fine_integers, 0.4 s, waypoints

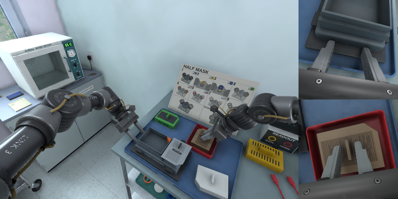R 608 -229 914, 25 43 -87, 86 -51 0, 25. L 600 88 889, -39 -67 -64, -86 51 0, 49. Base. Camera 134 6 1479, 79 6 -61, 7 -100 0
60806,-22877,91428,-24439,-13960,-6499,2453,59967,8793,88878,11531,-20142,5447,4901,0,0,0

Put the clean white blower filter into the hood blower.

60925,-22907,92274,-24443,-13948,-6463,2490,59971,8834,88073,11580,-20244,5401,4901,1,0,0
